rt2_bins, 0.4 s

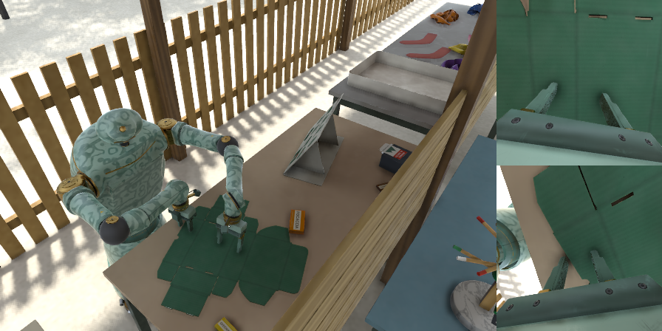R 436 0 15, 1 0 -100, 100 8 1, 44. L 647 29 17, 3 -26 -97, -99 -10 0, 80. Base. Camera 1260 -621 1178, -47 60 -65, 80 59 -3

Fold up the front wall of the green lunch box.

0 128 140 128 128 129 114 153 129 129 128 128 127 114 70 128 128 128
